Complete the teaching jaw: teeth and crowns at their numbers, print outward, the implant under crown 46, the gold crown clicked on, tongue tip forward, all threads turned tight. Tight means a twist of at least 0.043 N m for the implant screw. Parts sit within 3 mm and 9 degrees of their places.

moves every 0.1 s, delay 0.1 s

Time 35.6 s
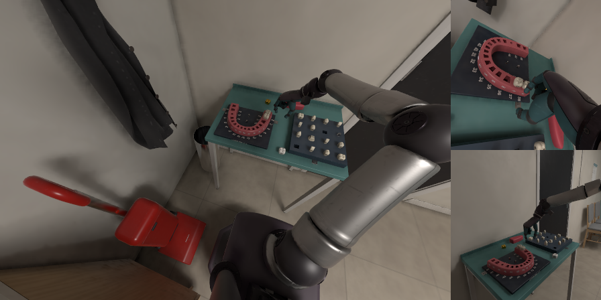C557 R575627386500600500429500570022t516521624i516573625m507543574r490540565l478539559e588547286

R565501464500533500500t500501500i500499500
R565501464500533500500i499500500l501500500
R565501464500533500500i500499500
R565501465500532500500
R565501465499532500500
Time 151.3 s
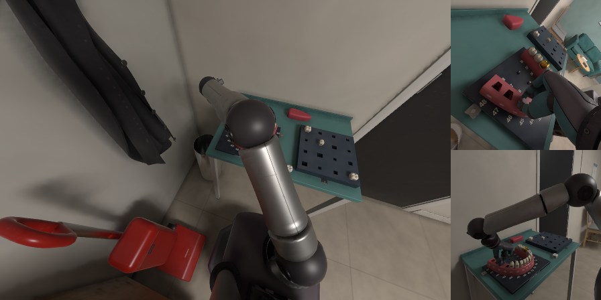C557 R516637379500600501598500482003t517533625i516556625m506545562r490543556l478542551e516555301

R501500498499478500500t500496500i499505500
R500500499500457500500t499495500i499508500m500499505r500498504l501498503
R500499500500441500500t498495499m500498507l500499503
R499499499500430500500t497496499i499507500m500499508r500498507l501498505
R498499499500426500500t498499500m500500504r500500504l500499503
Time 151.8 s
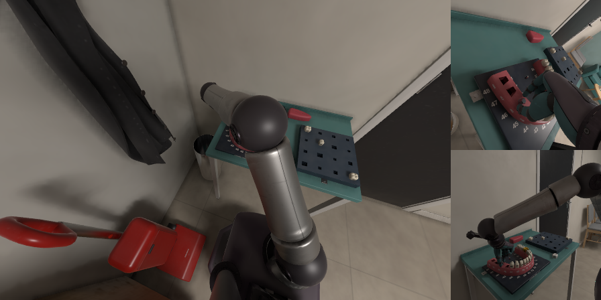C557 R516637379499600500595501530012t516527624i515564625m506544568r490541559l478541554e518548295

R498500499501424500500t499502500i500504500m500501503r500500504
R498500498501426500500m500500502r500500502l500500502
R498500498501434501500t500502500i500501501m500500502r500500502
R498500498501444501500m500500502r500500502
R499500499501451501500i500499501l501500502
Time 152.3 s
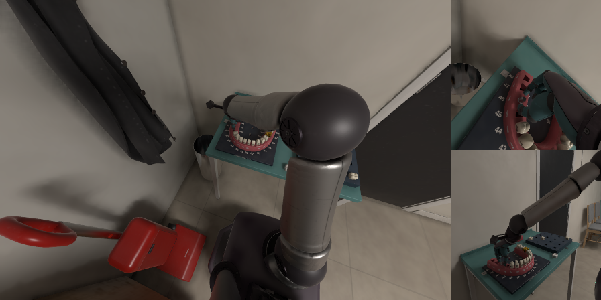C557 R515637379500600499522501597013t515528624i515568625m507544572r490541564l478540558e535536283

R499501499501454501500m500500502r500499501e565505513
R499501499500456501500i500498500r500499501
R500501499500457501500
R500501498500455501500i500498500
R499500498499448501500i501498500
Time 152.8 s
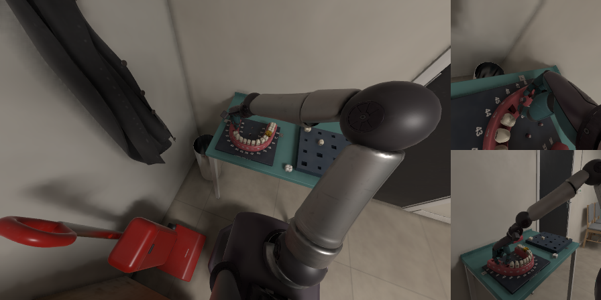C557 R515637379501600500458500591012t515528624i515568626m507544574r490540566l479539559e560538288

R499500497499441501500i501497499
R501499499499444502500i501498500
R503499499499452502500t500504500i501495500e546565533
R502498498499467502500i500496500
R502499499500480501500t500504500i500495500
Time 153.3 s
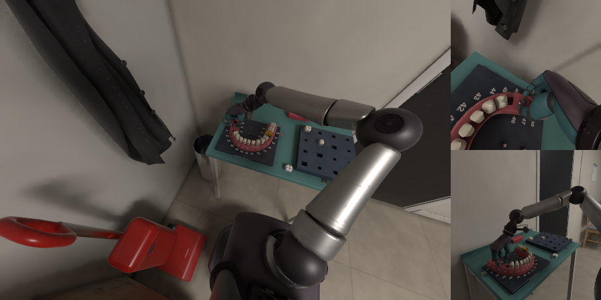C557 R514637378501600500407501537008t515530624i516563626m507544574r490540566l479539559e590561301

R501499499500491501500t500504500i500495500
hold
Rt500504500i501495500
Rt500504499i501495498m500500499
Rt501509497i502489496m500500497r500500497l500500498
Rt501515494i502484493
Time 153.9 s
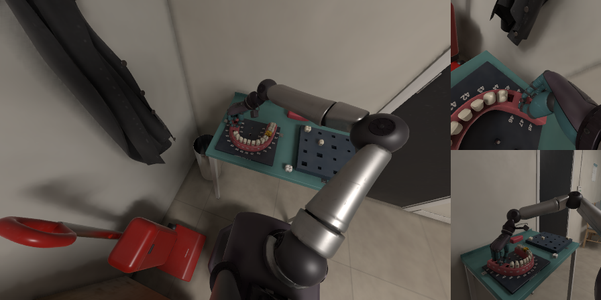C557 R514637379500600500403500526002t515534625i516558626m507544574r490540566l479539559e593568305

Ri502485494m500500497r500500497l501500497
Rt501515495i503485494m500500497r500500497
R501498499500507500500m500500497r500500497l501501498
R501498499500516500500m500500497r500500497l500500498
R500499499500530500500
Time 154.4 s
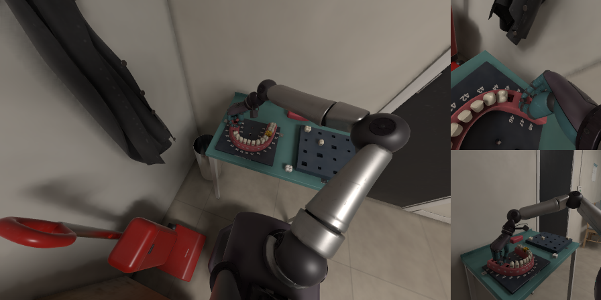C557 R514638378500600500404500530001t515535624i517557625m507544569r490540561l479540556e593568304

R500499499500540500500t502515495m500500497r500500497l500500498
R500500499500547500500
R501500499500549500500t504515495m500500497r500501497l500501498
R501501499500550499500
R502500499500548499500t505515495m500500497l500501498
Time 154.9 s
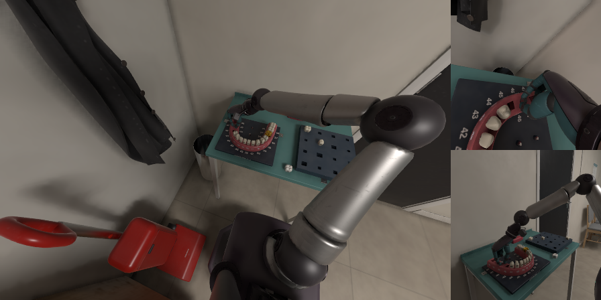C557 R514638379500600499438501579000t513535624i517556625m507544565r490540558l479540553e580548295

R502500498501545499500
R503500498501543500500t506515495i501486495m500501498r499501499l500501499
R503500498501544500500
R503500498500548499500e438498489
R503500498500552498500r500502499
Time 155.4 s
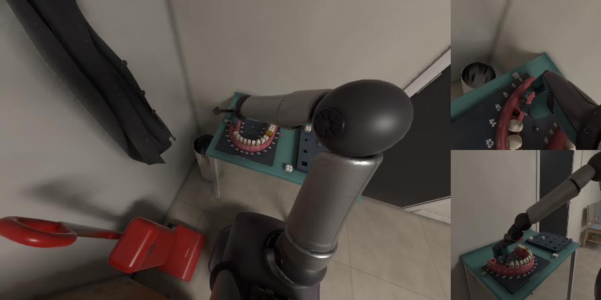C557 R515637379498600499499501600001t514535624i516557625m507545562r490541556l478542551e547535284

R503500498500559498500
R503500498500566498500
R503500497500568498500
R502500497499563498500
R502500496499553498500
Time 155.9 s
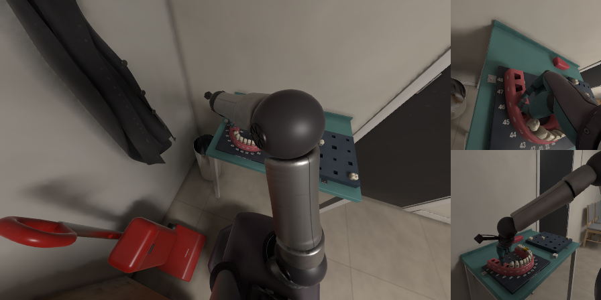C557 R515637379499600500577501563001t515534624i516556625m507545562r490543556l478542551e526540286

R502500496499541499500
R501500496499528499500
hold
Rt504508498i501494498
R501499495499502500500t501500500i500501500
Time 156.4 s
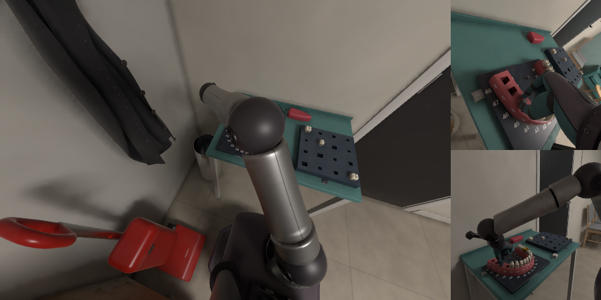C557 R516637379500600501598500520002t512534624i517556625m507545562r490543556l478542551e517548294

Rt501498500i499503500
Rt501496500i499504500
R500500499t501495500i499507500m500500502r500499502l500499501
Rt501497500m500499507r500496503l500500503
Rt501499500m500499505r500498506l500499503
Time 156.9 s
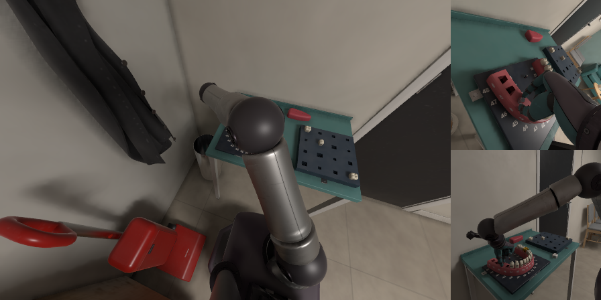C557 R516637378500600500598500519010t513529624i516562625m507545563r490542557l478541552e516549294

Rt501500500m499499507r500499504l501498506
Ri499501500m499500505r500500503
R501499499i499501500m500500505r500501504l500500503
R501498499m500500502l500500502
Ri500501500m500500502r500500502
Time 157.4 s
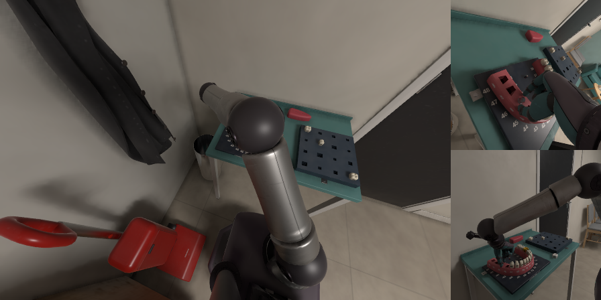C557 R516637378500600500598500519011t514528624i515565625m506544572r490540562l478539558e517549294

Rr500500502
hold
Ri500499500m500500501r500500501l501500501
hold
R500498499
R500488499
R502478497500499500500t501499500i500501500
R512471488500494500500
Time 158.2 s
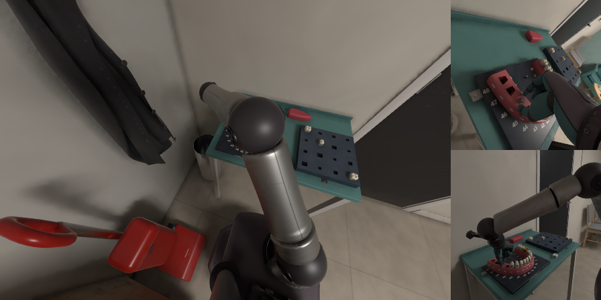C557 R516637378500600500598500519011t514528624i515565625m506543574r490541566l479539560e517548294

R525471477500488500500t501497500i500503500
R540479463500480500500t500498500
R551489453500474500500t500497500i500503500
R558497446500470500500
R560501444500469500500t500496500i500504500
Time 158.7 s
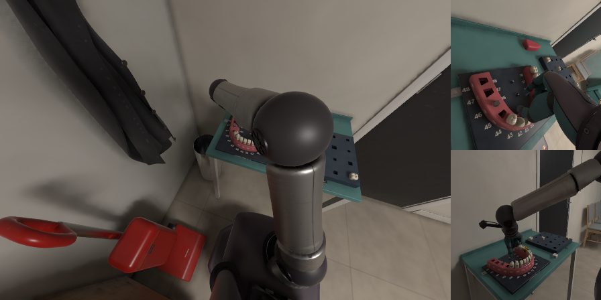C557 R527627368500600500592500539015t515525624i515568625m506544574r490541566l479539560e527536279

R560502443500469500500
R560503443500469500500t500496500i500504500
R560502442500469500500
R559503443500469500500t500497500i500503500
R555504447500471500500
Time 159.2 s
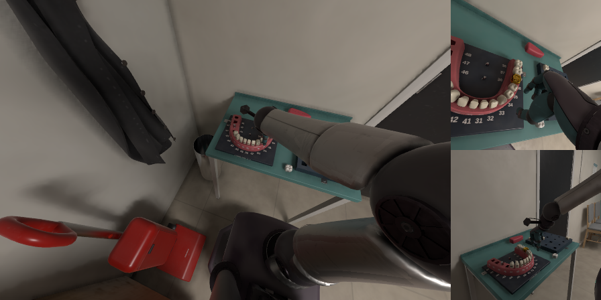C557 R552627345500600500566500576023t515521624i516573625m506544574r490541566l479539560e547526250

R550506452500474500500t500498500
R541514462500479500500
R531525472500484499500
R519532483500489499500
R510532491
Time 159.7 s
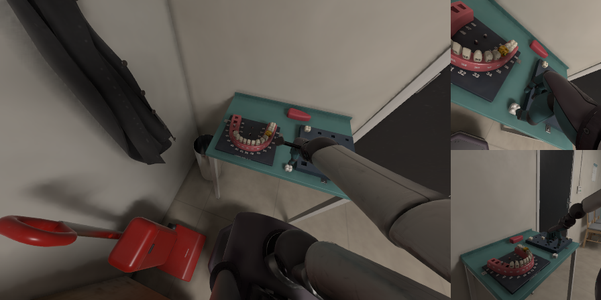C556 R570631328499600500537501593026t515518624i515575625m506544574r490541566l479539560e554527230

R504523496
R502512499
hold
hold
hold
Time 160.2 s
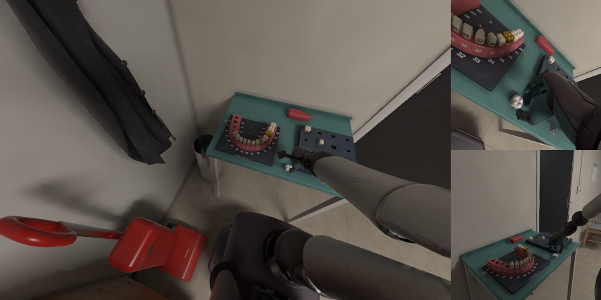C556 R574641324500600500530500595026t515518624i515575625m506544574r490541566l479539560e553526237

hold
hold
hold
R500500501
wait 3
R501500499501500503500
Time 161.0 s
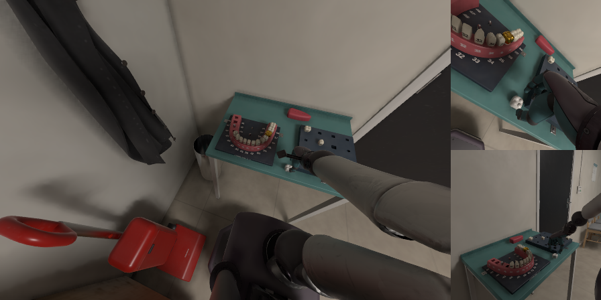C556 R574641325500600500530500595026t515518624i515575625m506544574r490541566l479539560e553526238

R502501499503500507500
R503502499504500511500
R503504498505501514500
R503506498504501513500
R502507498503501510500
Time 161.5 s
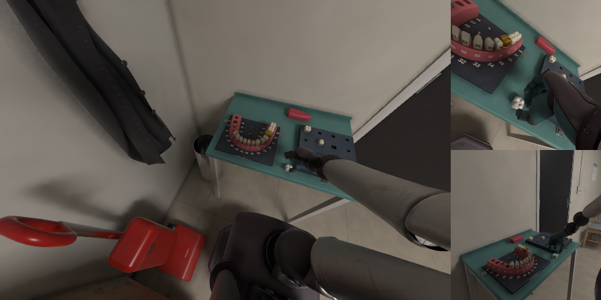C556 R574641325487599505531499595026t515518624i515575625m506544574r490541566l479539560e563527235

R501507499501500507500e521505500
R500506499501500506500t500501500i499499500e510502504
R500506500501500504500t500504500i500497500e505500507
R500507500t501510499i501490499m500500498r500500498l500500498e504500509
R500509500501500501500t500505499i500495499m500500499r500499500l500500499e504500511
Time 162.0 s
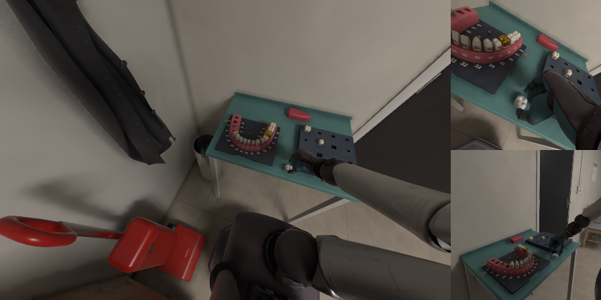C556 R574644325477597507531500595023t515520624i515573625m506544574r490541566l479539560e573530234

R500510500t500499500i500499500m500500501l500499500e504500512
R501509500t499501501i499498501m500500501r500500501l500500501e503500511
R501507499l500500501e502500508
R501504499i500495500e501500505
R500502499t500501500i500498499e500500503
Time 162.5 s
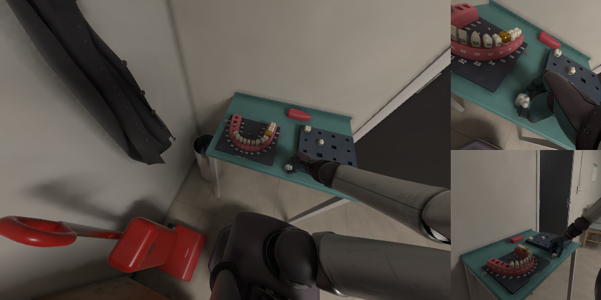C556 R574648325476597508531500595016t515525624i515568626m506543574r490540566l479539560e575530239

Rt501508499i501491498m500500499r500500499l500500499e497499504
Rt501515496i502485496m500500497r500500497l500500497e492497505
R501493500t502520494i503481494l501500497
R500482500m500500497r500500497
R499470500i503481494m500500497r500500497l501501498
